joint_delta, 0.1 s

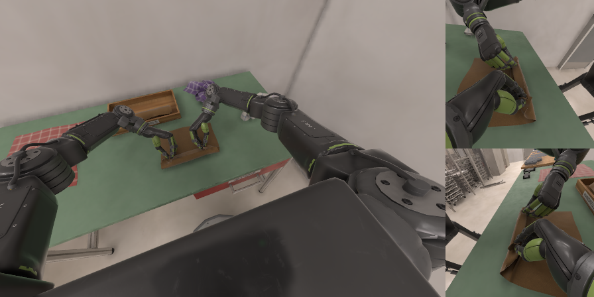R joints 67 15 -82 42 125 -90 -49, 448 -64 890, -70 2 -71, 7 100 -5, 0, tips 15 45 122, 21 58 126, 2 52 126, -14 55 123, -29 56 110. L joints 72 18 -99 45 140 -85 -53, 447 79 890, -70 -4 -71, -9 99 4, 0, tips 14 -40 124, 21 -52 126, 3 -52 125, -13 -53 122, -29 -55 111. Torso joints 474. Base. Head -20 58. Camera 90 -23 1428, 50 -18 -85, -34 -94 0

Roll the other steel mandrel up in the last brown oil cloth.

R500501501496499497496535t500474502i499514500m501519500r501516498l500517499 L499499501490499493495537t501520501i500479500m501477501r500484500l501481499 B500500500
